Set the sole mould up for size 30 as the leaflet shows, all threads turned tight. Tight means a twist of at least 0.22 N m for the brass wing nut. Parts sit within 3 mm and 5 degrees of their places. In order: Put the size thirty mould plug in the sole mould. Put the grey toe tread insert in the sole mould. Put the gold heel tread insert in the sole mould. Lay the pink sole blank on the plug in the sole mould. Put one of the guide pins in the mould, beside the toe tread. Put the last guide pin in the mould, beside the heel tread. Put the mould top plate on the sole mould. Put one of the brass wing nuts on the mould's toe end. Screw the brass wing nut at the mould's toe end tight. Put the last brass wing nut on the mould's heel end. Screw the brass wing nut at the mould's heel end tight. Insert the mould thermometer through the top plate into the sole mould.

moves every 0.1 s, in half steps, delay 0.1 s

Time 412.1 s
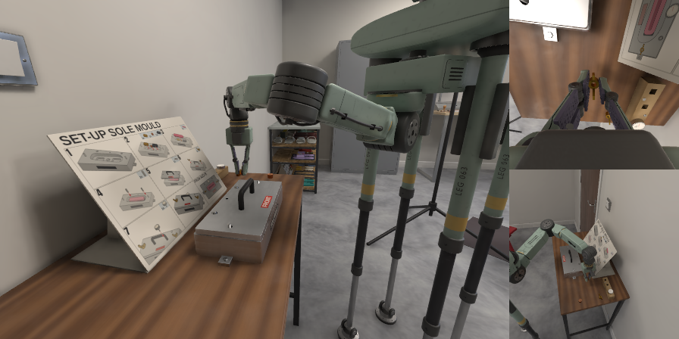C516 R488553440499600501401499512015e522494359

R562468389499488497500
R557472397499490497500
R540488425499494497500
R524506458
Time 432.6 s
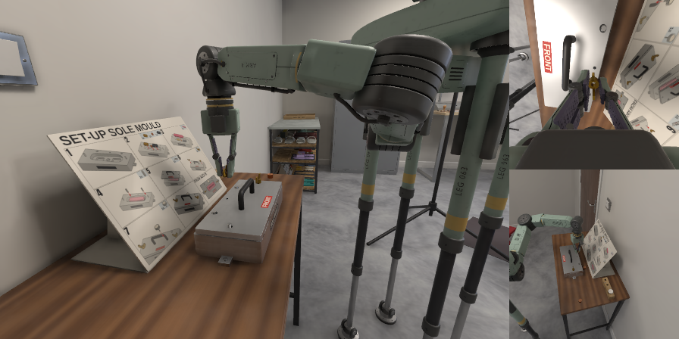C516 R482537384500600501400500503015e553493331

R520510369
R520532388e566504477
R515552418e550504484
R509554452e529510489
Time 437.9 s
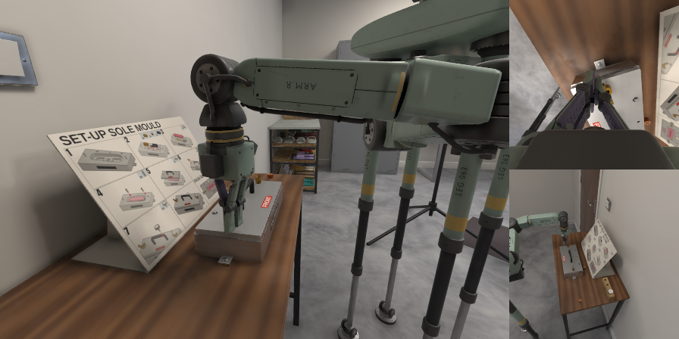C516 R488549343500600501414500552000e576501321

R449500522499490502500
R465500536499488502500
R490500552499488502500
R510500559500488500500
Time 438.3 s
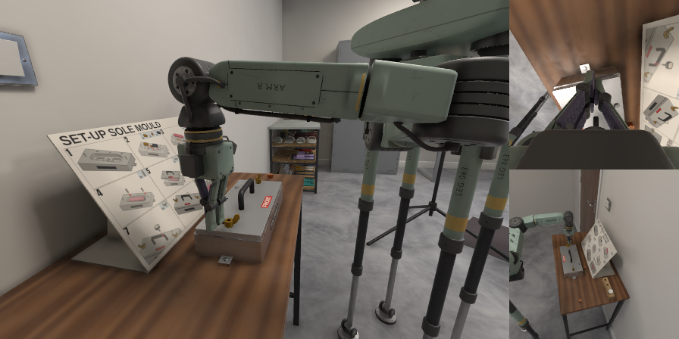C516 R480549347500600500411500545000e567500323

R523500564500488500500
R528500557500488500500
R537500533500488500500
R548500509502488501500
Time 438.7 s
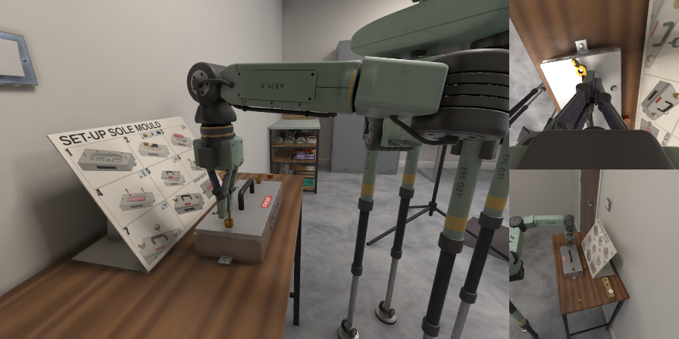C516 R484549359500600500407500537000e567498324

R550500484502490501500
R544502467501490498500
R522502453501488498500
R502502448501488498500
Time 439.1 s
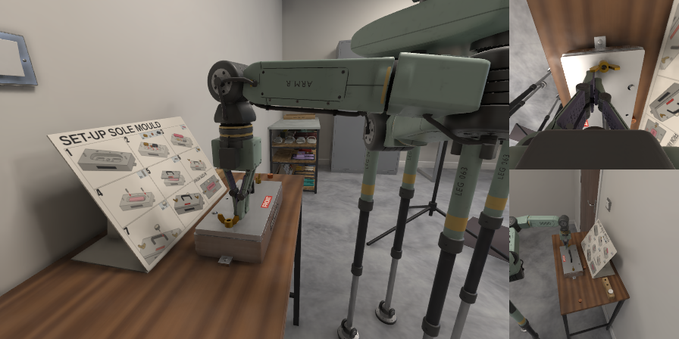C516 R493549355499600500405500530000e576498322

R491500443500488500500
R484500445500488500500
R467500456500488500500
R451502478498490499500
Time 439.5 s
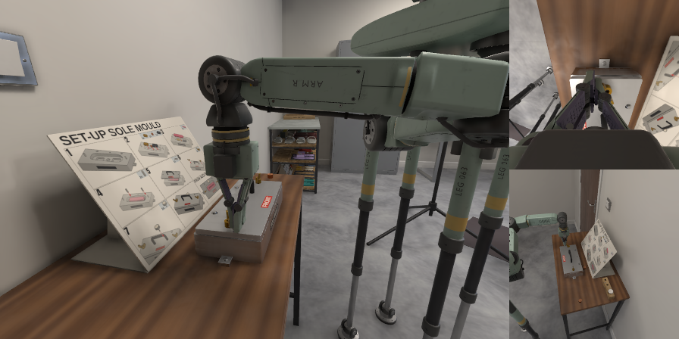C516 R491549344500600501402500521000e578499321

R446500502498490499500
R453500523498488499500
R473500545499488502500
R491500560499488502500
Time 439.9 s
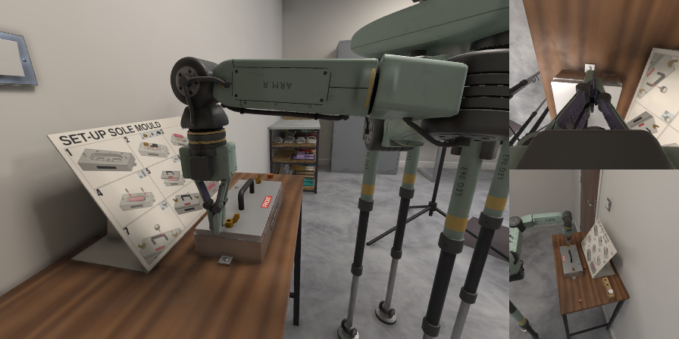C516 R481550346501600500401501513000e569498323

R503500567499488502500
R510500565500488500500
R526500546500488500500
R540500523502490501500
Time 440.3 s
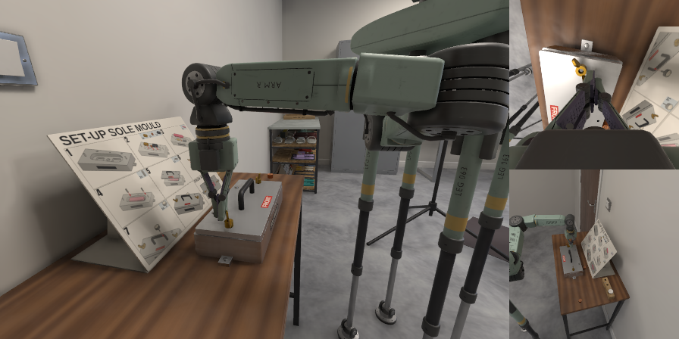C516 R482550358500600500400500505000e566497325

R551500500502490501500
R553500483503488499500
R537500462501486498500
R518502451501488498500
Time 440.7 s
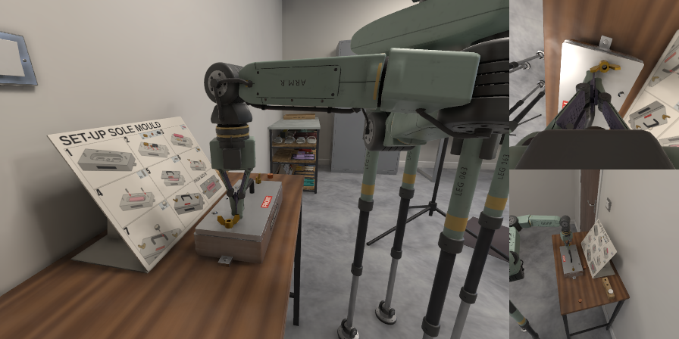C516 R492550357499600500400499497000e574496323

R508502443500488500500
R502502441500490500500
R484500445498488499500
R461500460498488499500
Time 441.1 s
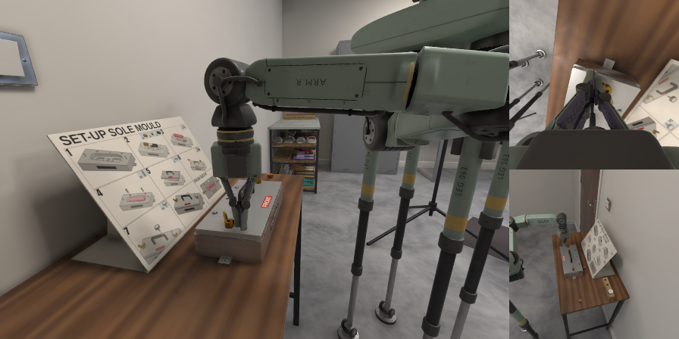C516 R493550346500600501401500489000e580497321

R448500485500488500500
R450500509500490500500
R460500534499490502500
R472500554499488502500
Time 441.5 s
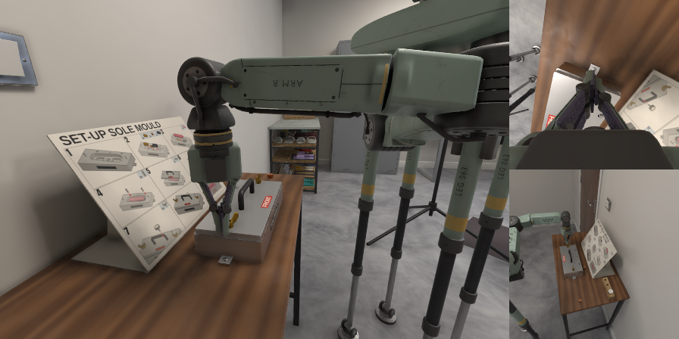C516 R484550344500600500402501481000e572497323

R481500563499488502500
R489500566500488500500
R509500552500488500500
R532500535500488500500
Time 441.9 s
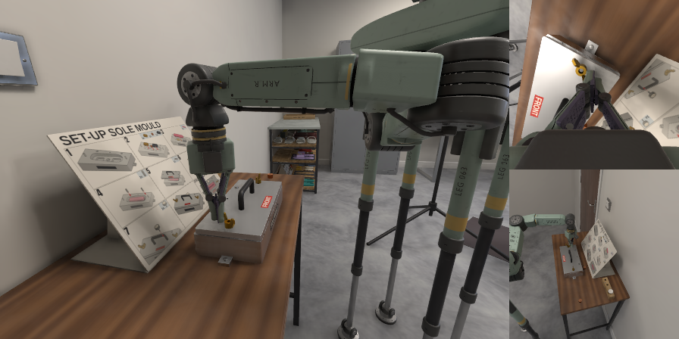C516 R480550357500600500404500473000e566495325

R550500516500490500500
R557500502502490501500
R547502477502488501500
R530502464501488498500
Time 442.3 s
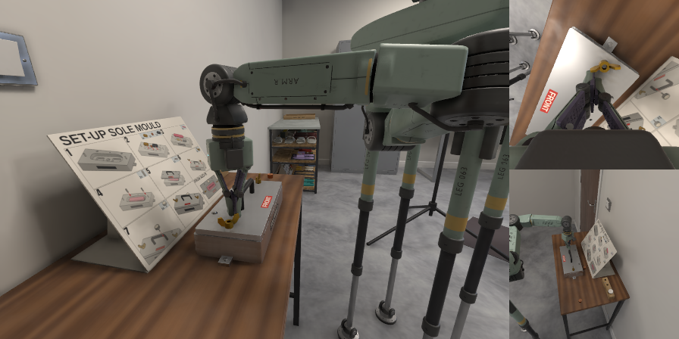C516 R490550359499600500406499466000e572494324

R515500471501492498500
hold
hold
R501500498
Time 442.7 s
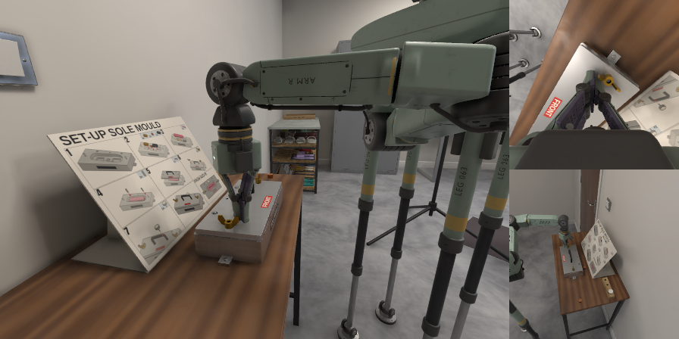C516 R493550355500600500408500462000e577494322

R501498498500498500500
R499484497500490500500
R495470496500476500526
R486474493498440499500
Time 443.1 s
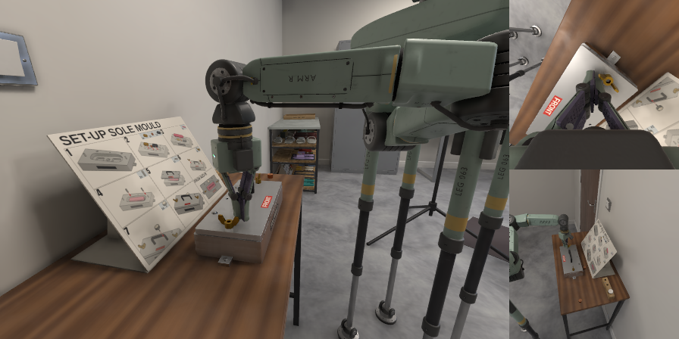C516 R493548354500600501410500457000e577493323

R478490490498404499500
R473502488500386500500e478494507
R474508488500388500500e480506501
R485528494500428500500
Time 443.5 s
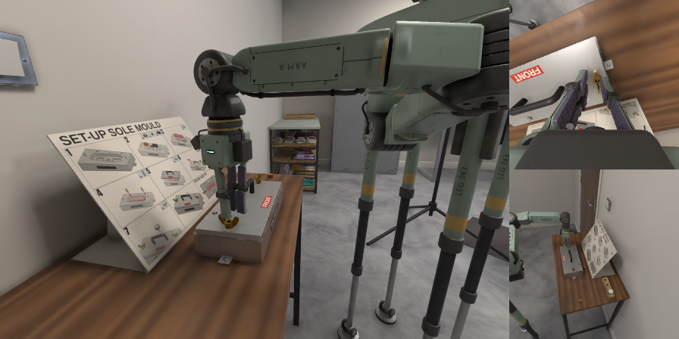C516 R488546352500600500454500411026e575489325

R494540498500468500474
R500532500
hold
R500502500
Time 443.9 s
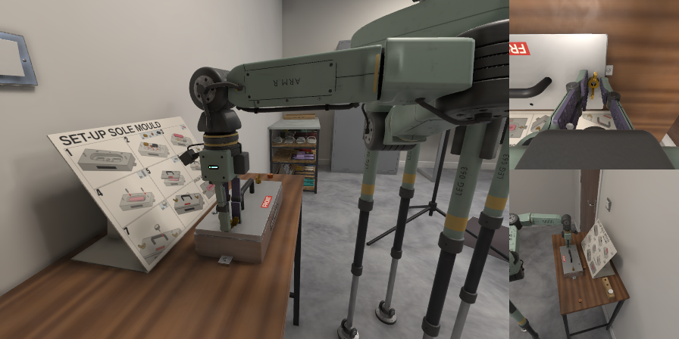C516 R487552352500600500476500403017e573491324

hold
hold
hold
hold
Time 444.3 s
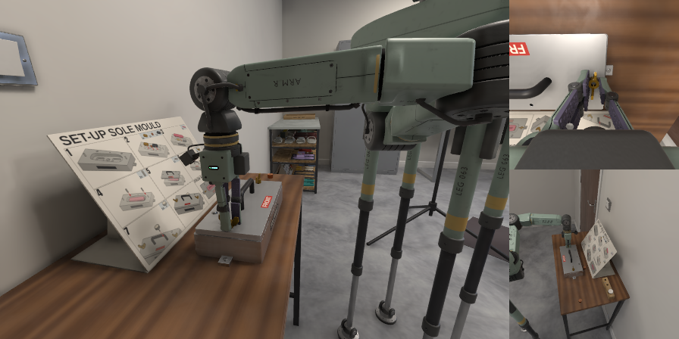C516 R487552352500600500476500403015e573492324

R500500500500508500500
R500500500500544500500
R498500499500586500500
R498500499500610500500
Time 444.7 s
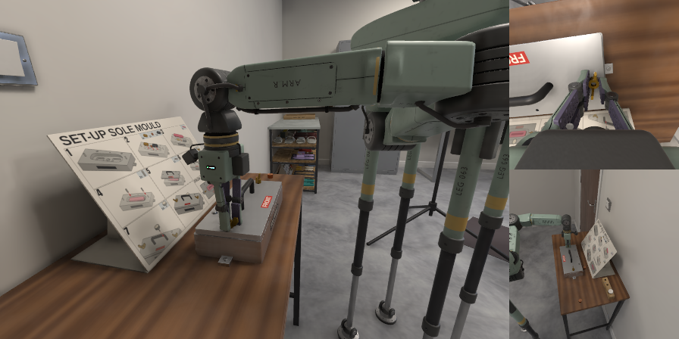C516 R487552352500600500457500410015e573492324

R498500499500616500500
R498500499500614500500
R498500499500616500500
R498500499500614500500
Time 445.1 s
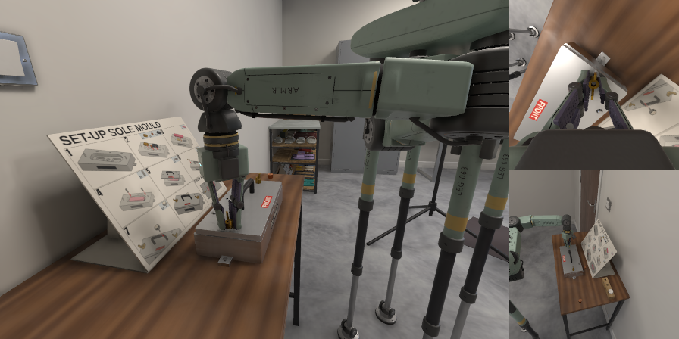C516 R487552352500600500405500469015e572498323

R498500499500610500500
R498500499502586501500
R498500499500560500500
R498500499499540502500
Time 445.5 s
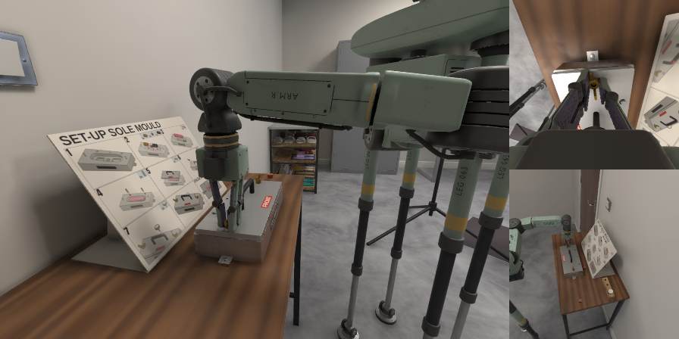C516 R487552352500600500406500535015e571502322

R498500499499530502500
hold
R498500499500508500500
hold
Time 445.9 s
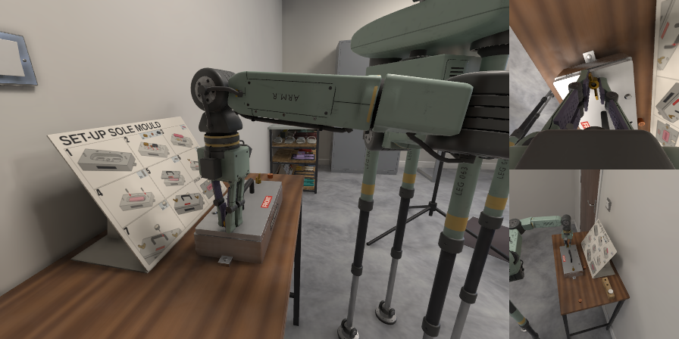C516 R487552352500600500413500550015e571503321

hold
R500500500500500500500
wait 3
R500500500500500500511
hold
hold
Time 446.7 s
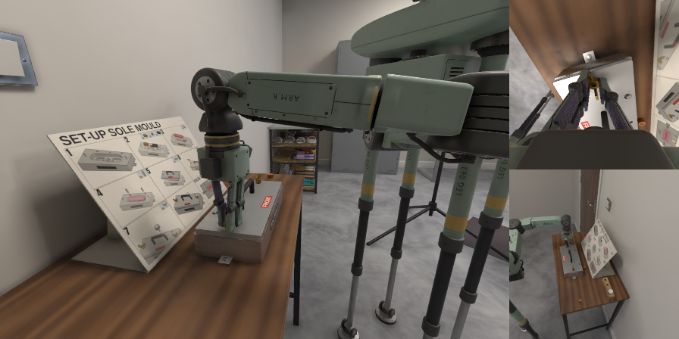C516 R487552352499600500413499550016e571504321

hold
hold
R500486500500502500500
R498468499
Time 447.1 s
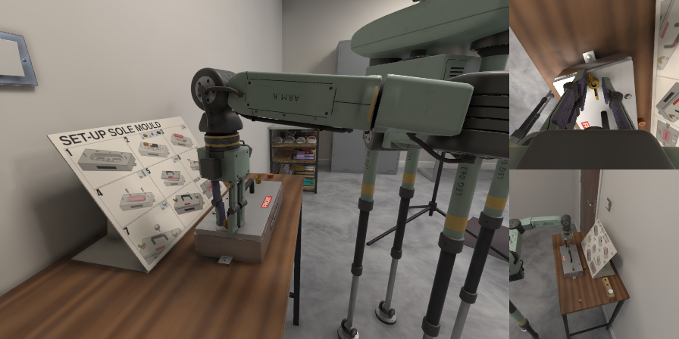C516 R487552352500600500413499550026e571504321

R497440501
R498418506
R494416534
R487432570500500500521
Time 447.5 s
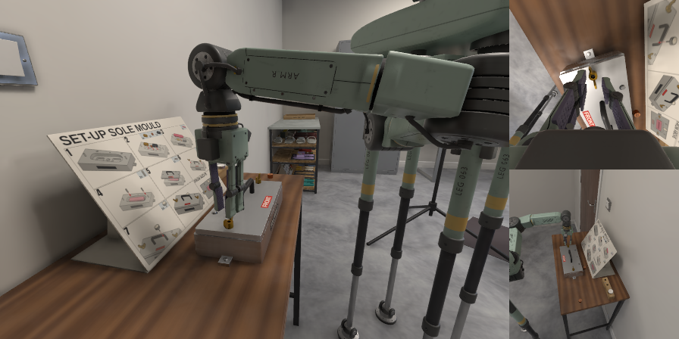C516 R487541352499600500414499551026e571498323

R479462603
R476490623
R476508630501498498500
R475512632
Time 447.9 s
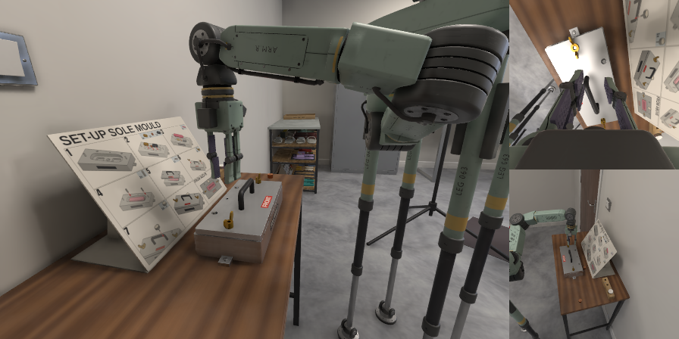C516 R483532371499600500414499551039e561491328

R475512633500498500500
R474512635
R475510633
R475510633502498501500
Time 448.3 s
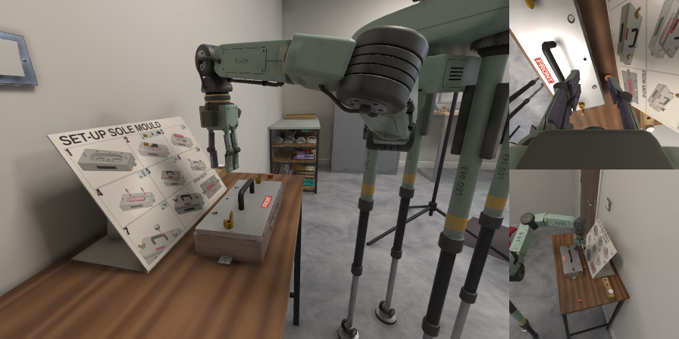C516 R478535398500600499413500550047e544488338

R475512632
R475514632
R473516631
R472520630
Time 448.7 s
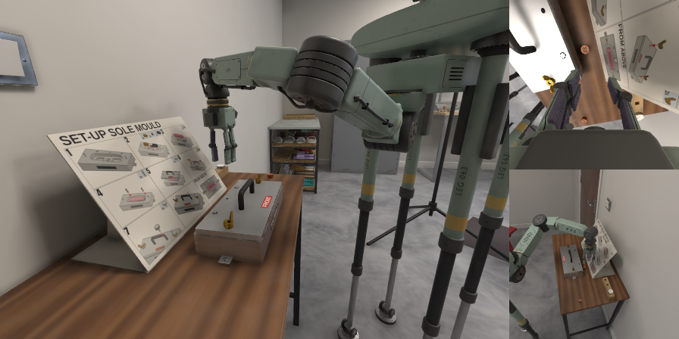C516 R474537425500600500413501549047e528487354

R470524628
R470528629502498501500
R469532625
R467536624
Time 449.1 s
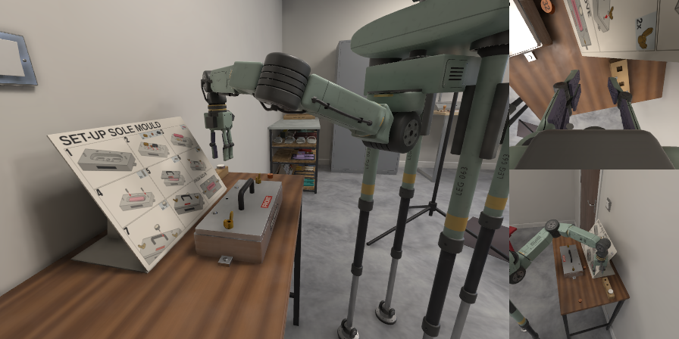C516 R468542452501600500412501548047e515488375

R467536618
R470536610
R478536577501498503500
R487534540
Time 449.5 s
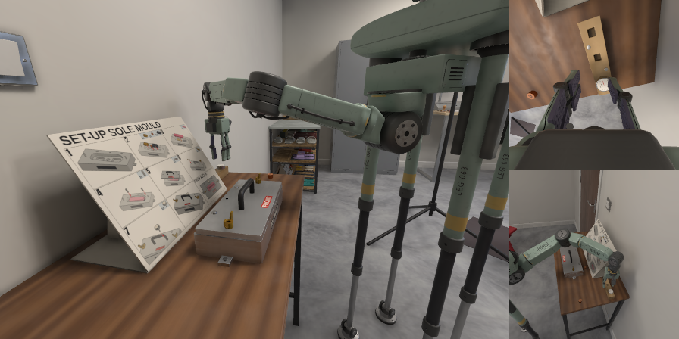C516 R462549477501600500412501548047e507494399

R494524511
R497510501
hold
hold
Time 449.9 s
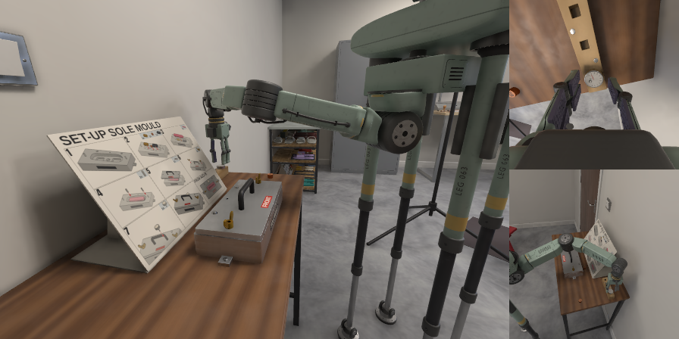C516 R461554482500600500412500547047e506496404

R500510500
R501520503
R501528503
R502526501500500500460
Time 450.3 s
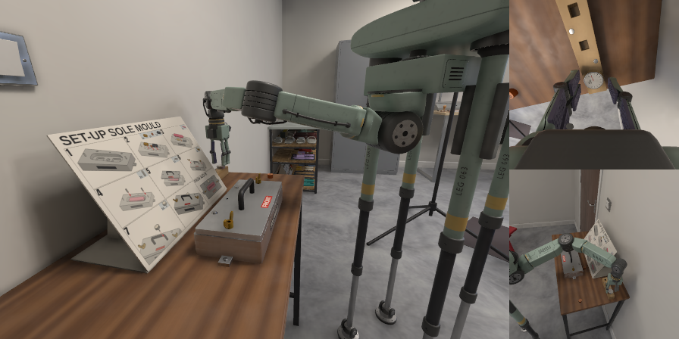C516 R461556482500600500412500547047e506497404

R500518500500500500460
R498506499500500500460
R500500500500500500460
R500498500500500500463
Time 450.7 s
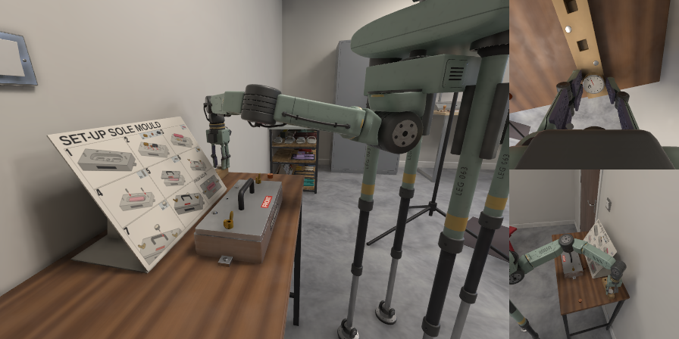C516 R461560482500600500412500547037e506499403

hold
hold
R500500500
R500498500
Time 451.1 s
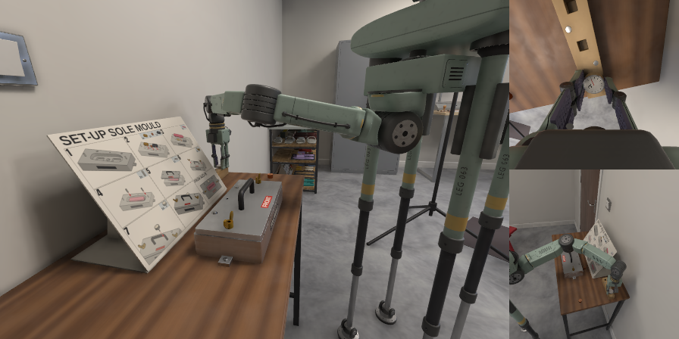C516 R461559482500600500412500547034e506499403

R500484500
R500462500
R501432498
R503414491
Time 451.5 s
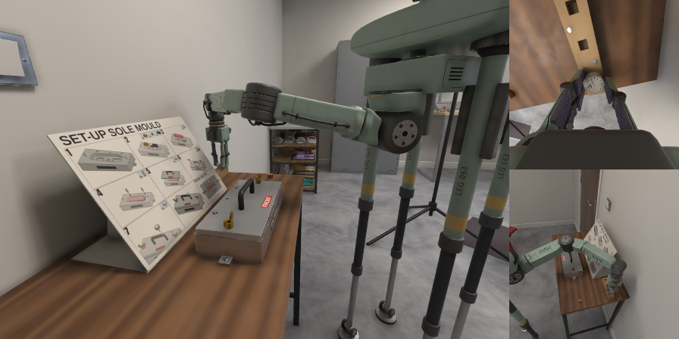C516 R461556482500600500412500547033e506497404

R510420455
R516444414
R522468380
R527482367
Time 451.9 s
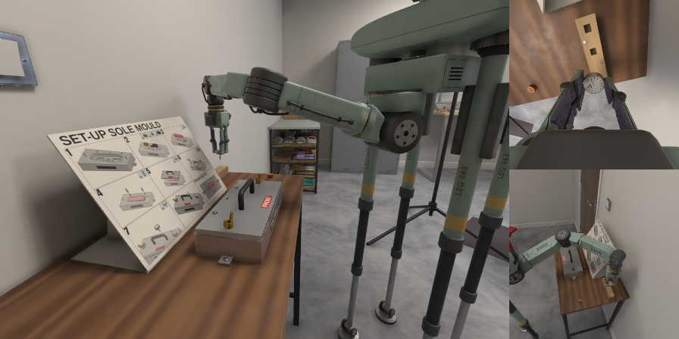C516 R463541474499600500412499547033e509490396

R531492362
R531496362
R532500360e563492387
R532504360
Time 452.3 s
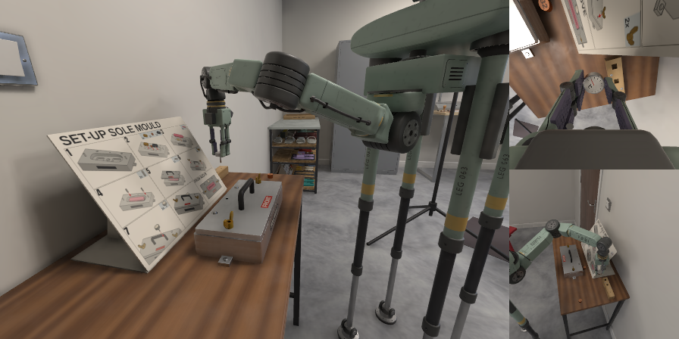C516 R468538447499600501412499547033e517487371

R534506361
R533508363
R532510360
R528510365
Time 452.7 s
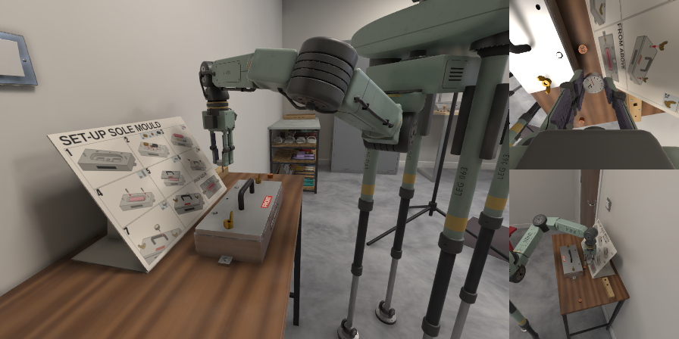C516 R474539419499600501412499547033e532488349

R527510369
R524510381
R516516416
R508520456
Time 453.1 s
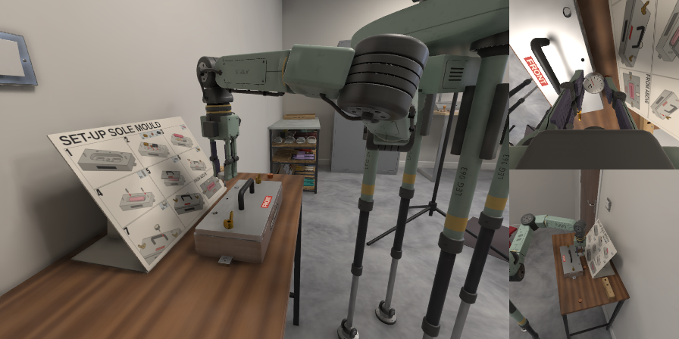C516 R479541392500600501412499547033e549492334

R501518485
R501510498
hold
R500500500
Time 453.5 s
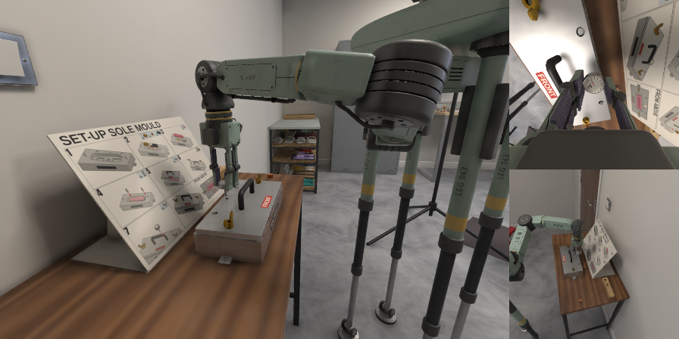C516 R480544387500600500412500547033e552494332

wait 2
R500500500
R500504500
R502510501
R502512501
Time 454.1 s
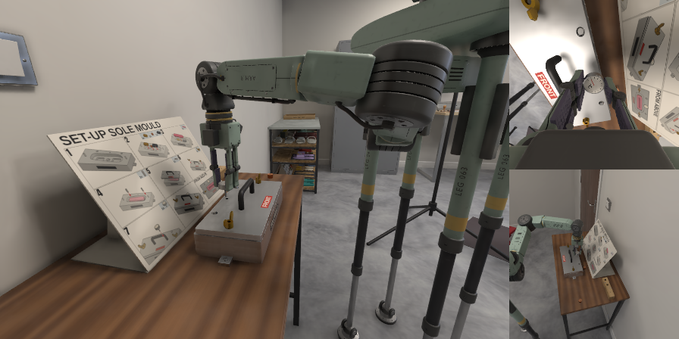C516 R480545386500600500412500547033e552494332

R500512500
R500510500
R500510500
R500510500
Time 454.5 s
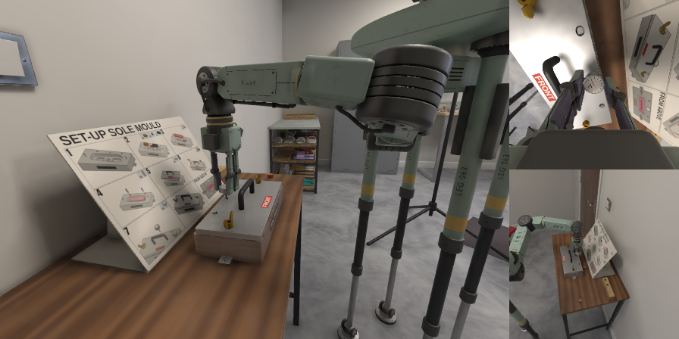C516 R481547387500600500412500547033e552495331

R500512500
R500512500
R500512500
R500510500
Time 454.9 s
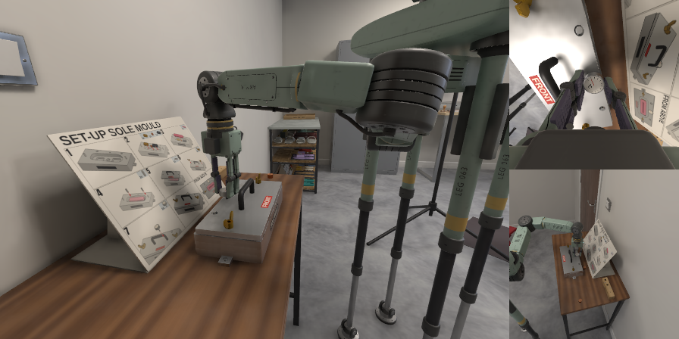C516 R481549387500600500412500547033e552496331

R500510500
R500510500
R500512500
R500512500
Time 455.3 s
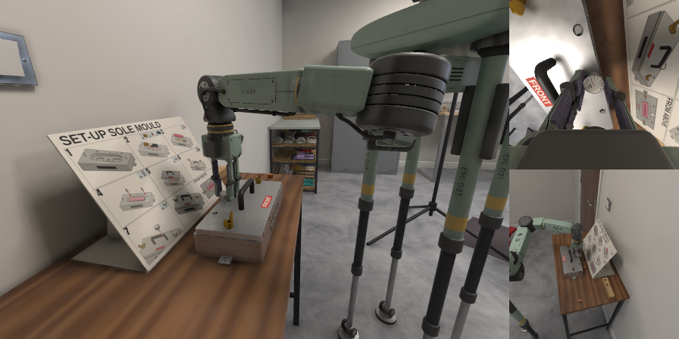C516 R481552387500600500412500547033e552497331

R500510500
R500506500
R500500500
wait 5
R500500500500500500511
hold
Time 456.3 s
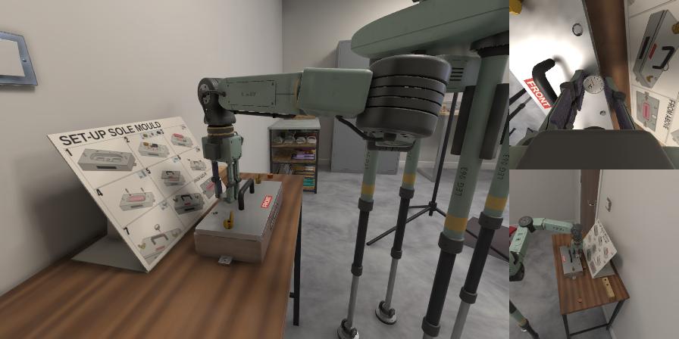C516 R481553387500600500412500547033e552498331

hold
hold
hold
hold
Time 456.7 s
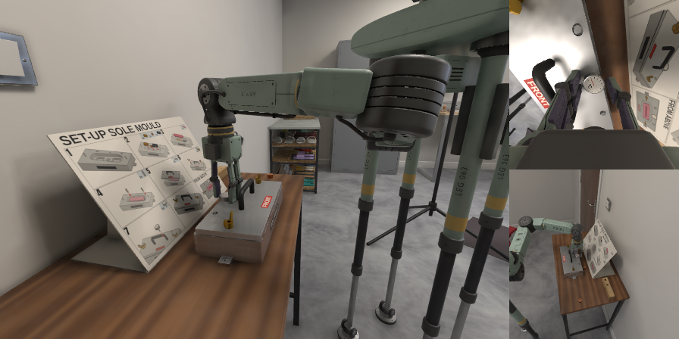C516 R481553387500600500412500547045e552498331

R500492500
R500476500
R503450499500500500540
R514420497500500500540
R532402495500500500540
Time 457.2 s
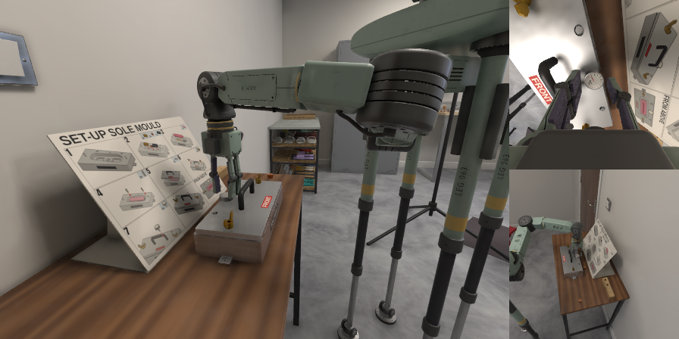C516 R481548386500600500412500547045e552495331

R555402488498500499540
R565418485498500499540
R556444486500500500540
R539466493501500498540
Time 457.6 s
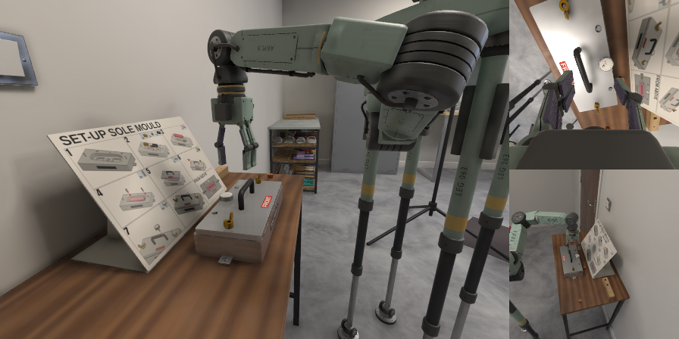C516 R490529384499600500412500547073e560487330

R518486496501502498538
R504498499
hold
hold
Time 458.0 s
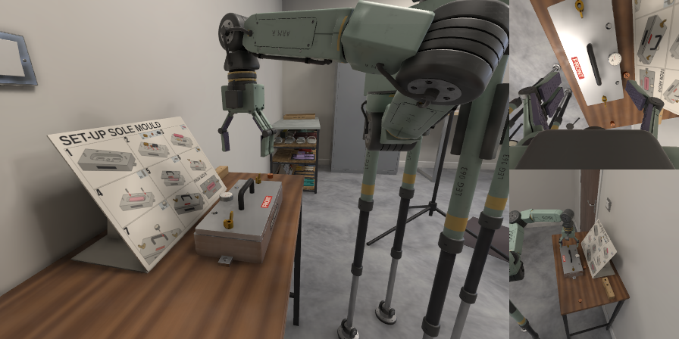C516 R495524383499600500412500548108e565485329

hold
hold
hold
hold
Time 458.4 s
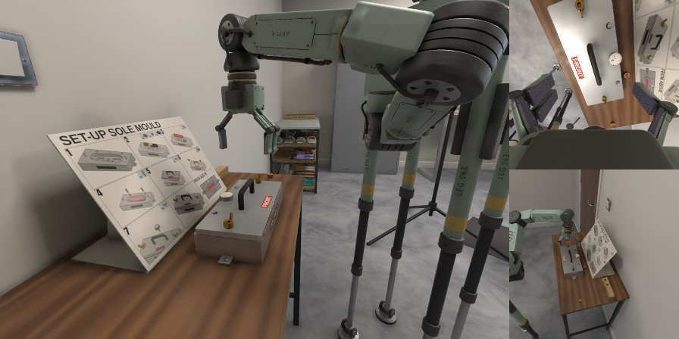C516 R495524383500600500412500548120e564485329

hold
hold
hold
hold
